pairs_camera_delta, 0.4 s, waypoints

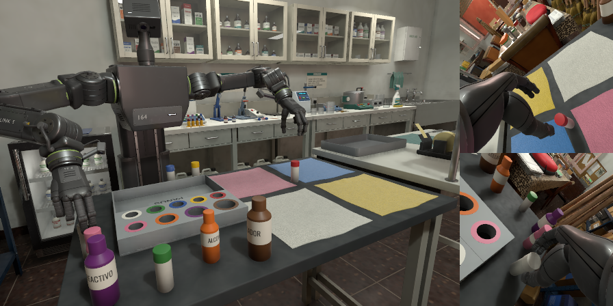R -293 140 520, 3 97 23, 60 17 -78, 42, tips 13 12 104, 20 66 105, 5 66 105, -9 34 56, -18 33 50. L 215 -75 881, 4 97 23, -60 -17 79, 60, tips 13 -4 105, 20 -76 106, 5 -76 105, -8 -34 56, -18 -33 50. Base. Camera 327, -4 -97 -23

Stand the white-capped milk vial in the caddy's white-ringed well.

R: position x=+0 y=+5 z=+1 grip=+1 thumb thumb_x=+0 thumb_y=+0 thumb_z=+0 index index_x=+0 index_y=+0 index_z=+0 middle middle_x=+0 middle_y=+0 middle_z=+0 ring ring_x=+0 ring_y=+0 ring_z=+0 little little_x=+0 little_y=+0 little_z=+0 | L: position x=+10 y=+0 z=+12 rotation rx=+0.2 ry=-0.1 rz=-0.1 grip=+1 thumb thumb_x=+0 thumb_y=+0 thumb_z=+0 index index_x=+0 index_y=+0 index_z=+0 middle middle_x=+0 middle_y=+0 middle_z=+0 ring ring_x=+0 ring_y=+0 ring_z=+0 little little_x=+0 little_y=+0 little_z=+0
